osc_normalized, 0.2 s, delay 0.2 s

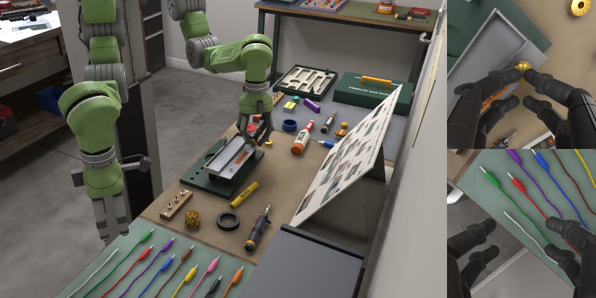R 318 -479 993, 0 0 -100, 75 -66 0, 56, tips 18 -36 147, 18 36 147, -18 36 147, -18 -36 146. L 410 -2 952, 5 -5 -100, 73 68 0, 2, tips 19 10 146, 18 -8 146, -18 -10 147, -18 10 147. Base. Camera 792 -871 1551, -40 73 -56, 87 49 1

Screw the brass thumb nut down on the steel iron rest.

[0.000, 0.000, 0.000, 0.000, 0.000, 0.000, 0.12, 0.000, 0.000, 0.000, 0.000, 0.000, 0.000, 0.000, 0.000, 0.000, 0.000, 0.000, 0.000, -0.044, 0.004, 0.000, 0.003, -0.004, -0.706, 0.84, 0.000, 0.000, 0.000, 0.000, 0.000, 0.000, 0.000, 0.000, 0.000, 0.000, 0.000, 0.000, 0.000, 0.000, 0.000]
